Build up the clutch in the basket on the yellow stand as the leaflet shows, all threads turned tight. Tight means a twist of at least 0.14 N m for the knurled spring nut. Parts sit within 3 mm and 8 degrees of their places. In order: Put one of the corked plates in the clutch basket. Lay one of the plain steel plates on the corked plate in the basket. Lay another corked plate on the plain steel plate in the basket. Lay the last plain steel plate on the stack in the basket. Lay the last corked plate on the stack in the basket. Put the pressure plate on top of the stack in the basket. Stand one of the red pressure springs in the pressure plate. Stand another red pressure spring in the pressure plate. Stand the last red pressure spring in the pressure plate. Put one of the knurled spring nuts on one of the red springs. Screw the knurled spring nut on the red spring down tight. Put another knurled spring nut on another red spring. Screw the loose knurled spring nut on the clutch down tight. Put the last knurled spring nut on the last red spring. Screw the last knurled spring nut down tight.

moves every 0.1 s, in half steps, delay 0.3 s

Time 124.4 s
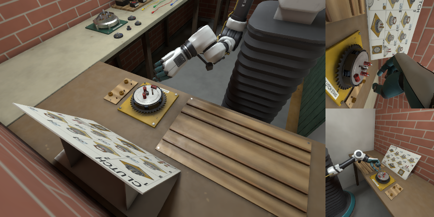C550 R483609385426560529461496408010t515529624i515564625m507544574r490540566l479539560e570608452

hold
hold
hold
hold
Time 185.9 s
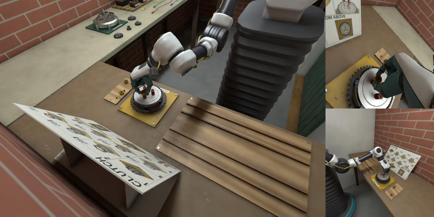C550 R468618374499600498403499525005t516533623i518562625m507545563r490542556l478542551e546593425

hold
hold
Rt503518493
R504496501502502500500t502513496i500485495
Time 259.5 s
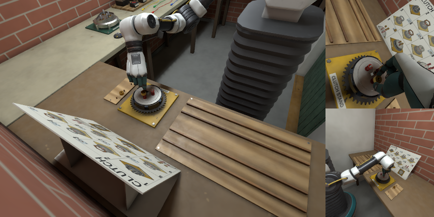C550 R468619384500600501493501400005t513532624i520560625m506544569r490540561l479540555e523589464

R498496502500614500500t506521492i503483493m500500497l500501498
R500496502502612500500t504518494i502484494m500500497r500501498
R500496502502612500500t502513495i502487495m500501498r500501498
R502496502502610502500t501512496i501488496l500501499
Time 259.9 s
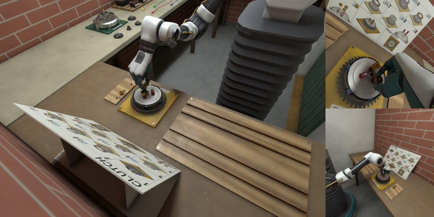C550 R469619383500600499427500432003t515534624i516561625m506544566r490541558l479540552e537598456

R502496502502610502500t501511497i501488496m500501499r500502499
R503494504502606502500t500508498i501490497
R505494503502570500500t500511497i502486496
R505494503502530500500t500513496i502485495
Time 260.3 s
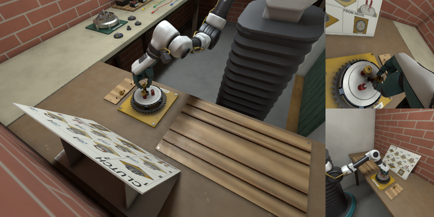C550 R469619383500600499400500502004t517534624i516562625m506545563r490542556l478541551e545598436

Rt500514495i502483494
Rt501512496i502486495
Rt500511497i502487496
R504496501500500500500t499510497i502488496
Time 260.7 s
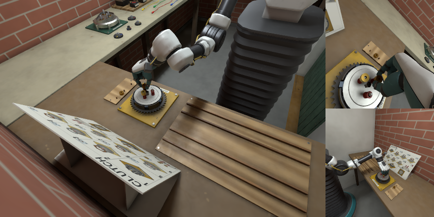C550 R468619383500600500409500541005t517534624i516562625m506545562r490543556l478542551e545594429

hold
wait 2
R502496502500500500500
hold
hold
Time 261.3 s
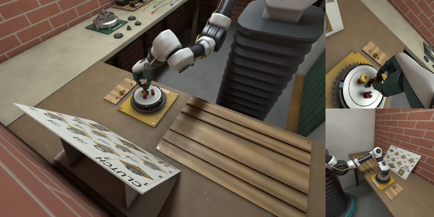C550 R468619383499600499409500542005t517534624i516562625m506545562r490543556l478542551e545594429

R504496501
R504496501500502500500t499507498i501491497
R505496503502512498500t500502499i500497499
R505496505502518498500t500499500i500501500
R505496503502502498500t500496500i500503500
R505496503502474500500
R503498504500436500500
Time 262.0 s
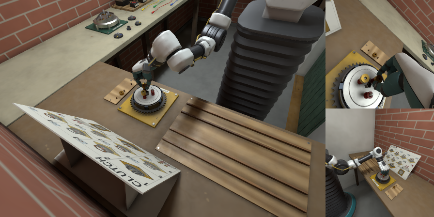C550 R468618383500600500413500549006t517533624i516564625m506545562r490543556l478542551e544593427

R503498504500406500500
R502496502500390500500t500498500m500499502r500499501l500499501
R502496502500388500500t499498500m500499506r500499502
R502496500500388500500m500498507r500498506l501498505
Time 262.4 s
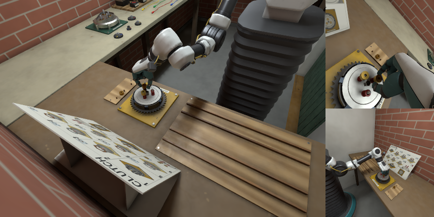C550 R469619384500600500401500514011t516530624i516566625m506545562r490543556l478542551e545597436

R502496500500388500500m500500506
R502496498498388498500i499500500m500500505
R504496499498386498500m500501503r500500502l500500502
R504496499498388498500t499499500m500500502r500500502l500500502
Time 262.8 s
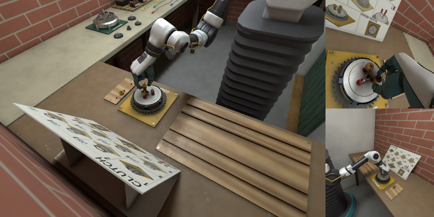C550 R469619384499600501418500442012t516528624i516566625m507543569r490541561l479540555e538599454

R502496500500388498500m500500502
R502494500500390498500r500500502l500500502
R502494498498394498500r500500502
R502494500498394498500
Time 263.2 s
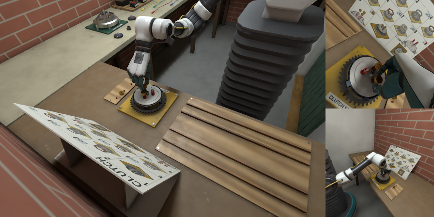C550 R469619384499600501482501402012t515528624i515566625m507543573r490541563l478539557e524590464

R502494500500398500500r500499501l501500501
R504496499500430500500
R504496499
R503496504500494500500
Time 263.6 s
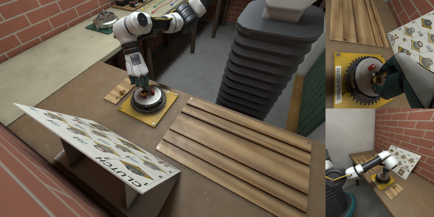C550 R468619384500600501551501414013t515527624i515566625m507543574r490541565l478539559e516580450

hold
R502496502
hold
Rt500504500i500495500
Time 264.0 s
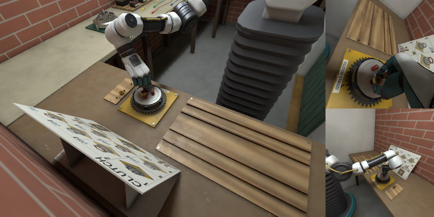C550 R469619384500600500563500422013t515527624i515566625m507543574r490540566l479539559e515578446

hold
Rt500504500
Rt500503499i500497499
Rt501513496i502488496m500500498r500501498l500500498
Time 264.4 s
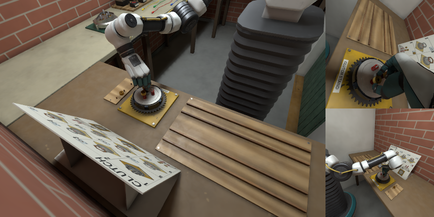C550 R468619384500600501563500422009t515529624i515563625m507543574r490540566l479539559e515577446

Rt503522492i504479491m500500497r500500497
R504496499500524500500t503526490i505476489m500500497l500500497
R504496501500564500500t503527490i505476489m500500497r500500497
R504494501500596502500t503529488i505475488m500500497r500500497l501500498
R504494501498604502500m500500497l501501498
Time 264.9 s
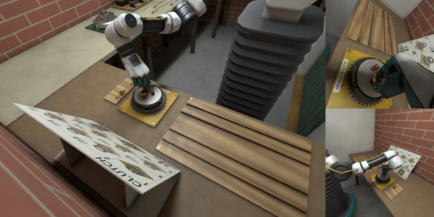C550 R468619384500600501559501419005t515531624i516559624m507543571r491540563l479539557e515578447

R504496499498606500500t505526490i505477490m500500497r499500497l500501498
R504496499498610500500t506524491i504478491m500500497l500500498
R504496499500612500500t507522492i504480492m500500497r500501497l500500498
R504494499500612502500t506520493i503482493m500500497r500501498l500501498
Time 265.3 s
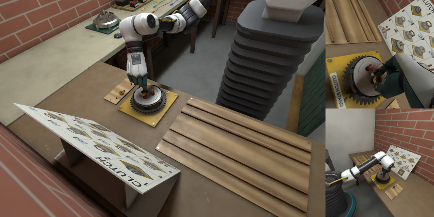C550 R469619384500600501496501400005t512532624i516560624m507544567r490540560l479540554e521588463

R504496499500612502500t506518494i502483494m500501498
R504496499500614502500t506516495i501484494m500501498r500501499l500501499
R504496499502612502500t506515495i503485495r500501499l500501499
R504496499502612500500t505514496i502486495
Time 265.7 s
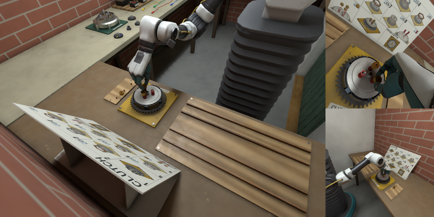C550 R468619384501600500428500431005t513532624i516561625m507544564r490541557l478541552e534597458

R504496499502612500500r499501499
R504496499502610500500t505514496i502484495r499502499
R506494499504592501500
R506494499504554501500
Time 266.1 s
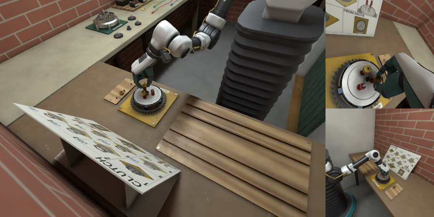C550 R468619384500600499400500500006t514532624i515561625m507545563r490542556l478542551e544599440

R506494499502520500500t505513496i502485495
Rt506511496i502487495
Rt506510497i502488496
Rt504508498i501491497
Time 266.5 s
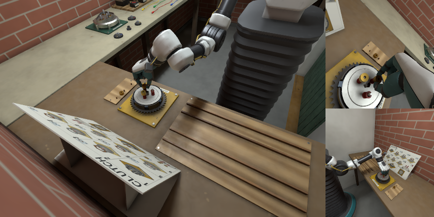C550 R468619384499600500409499541006t513532624i515562625m507545563r490543556l478542551e545594429

R506496499502512500500t501503499i500497499
R506496499502522500500t500499500i500501500
R506496499502510498500t500497500i500503500
R504496501502484498500t500496500
